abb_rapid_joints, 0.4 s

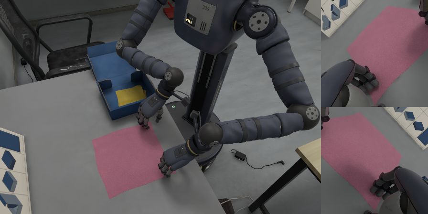R joints 44 3 -78 100 10 -106 89, 433 75 823, -4 1 -100, 98 -21 -4, 34, tips 15 22 124, 21 71 125, 4 72 125, -12 72 122, -28 73 109. L joints 32 58 -47 105 61 -54 2, 510 260 825, -5 2 -100, -82 56 6, 34, tips 15 -22 124, 21 -71 125, 4 -71 125, -12 -72 121, -28 -73 109. Torso joints 697. Base. Camera 861 469 1633, -49 -41 -77, -69 72 6
T_ROB_R: MoveAbsJ [44.4,3.0,-78.1,100.3,9.6,-106.2,89.4], vmax, fine, tool0;
T_ROB_R: g_MoveTo 34.2;
T_ROB_R: Set_thumb [14.7,22.4,124.3];
T_ROB_R: Set_index [21.4,71.4,125.0];
T_ROB_R: Set_middle [4.0,71.9,125.1];
T_ROB_R: Set_ring [-12.4,72.0,121.9];
T_ROB_R: Set_little [-27.6,73.4,109.4];
T_ROB_L: MoveAbsJ [32.5,57.6,-46.7,104.6,61.0,-54.4,2.4], vmax, fine, tool0;
T_ROB_L: g_MoveTo 34.0;
T_ROB_L: Set_thumb [15.0,-22.0,124.3];
T_ROB_L: Set_index [20.6,-71.2,125.1];
T_ROB_L: Set_middle [4.5,-70.9,125.0];
T_ROB_L: Set_ring [-12.3,-72.0,121.5];
T_ROB_L: Set_little [-27.6,-73.4,109.0];
Set_torso [696.5];
Set_base [0.0,0.0,0.0];

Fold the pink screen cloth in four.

T_ROB_R: MoveAbsJ [45.8,3.8,-76.6,100.4,10.5,-106.2,87.8], vmax, fine, tool0;
T_ROB_R: g_MoveTo 34.4;
T_ROB_R: Set_thumb [15.0,22.6,124.2];
T_ROB_R: Set_index [21.1,71.1,125.5];
T_ROB_R: Set_middle [4.0,71.4,125.6];
T_ROB_R: Set_ring [-12.4,72.1,121.9];
T_ROB_R: Set_little [-27.5,73.5,109.4];
T_ROB_L: MoveAbsJ [34.8,55.6,-46.7,103.2,61.1,-56.2,2.2], vmax, fine, tool0;
T_ROB_L: g_MoveTo 34.3;
T_ROB_L: Set_thumb [15.2,-22.8,124.3];
T_ROB_L: Set_index [20.6,-71.1,125.1];
T_ROB_L: Set_little [-27.5,-73.6,109.0];
Set_base [0.1,0.0,0.0];
